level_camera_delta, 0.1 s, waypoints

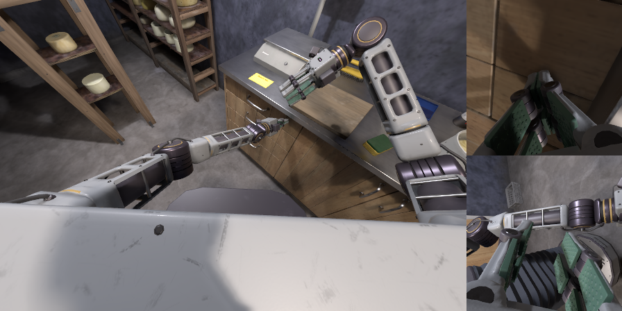R 193 359 458, -74 66 -15, 66 75 6, 40. L 274 644 598, 77 26 58, -14 -82 56, 0. Camera 695, 0 86 51, 100 0 0

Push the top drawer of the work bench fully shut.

R499500499500500499500 L505500505500500500501
